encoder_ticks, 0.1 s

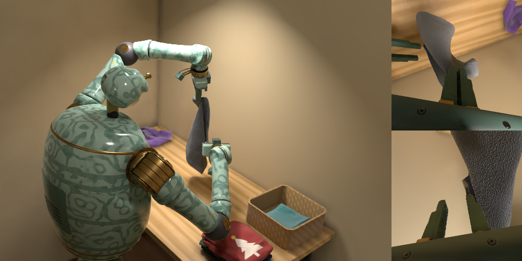R joints 44 20 -39 108 61 -51 9, 563 22 246, 57 79 -23, -81 59 0, 30. L joints 144 10 -116 74 155 -114 62, 534 104 440, 24 24 -94, 44 84 33, 2. Torso joints 319. Base. Camera -548 -1109 1041, 60 68 -42, 76 -64 6
2549,2275,1600,3273,2738,1470,2153,30,3681,2166,729,2894,3806,748,2751,2,319,0,0,2048

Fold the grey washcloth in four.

2546,2273,1599,3274,2734,1470,2154,30,3681,2166,728,2895,3806,749,2752,0,319,0,0,2048
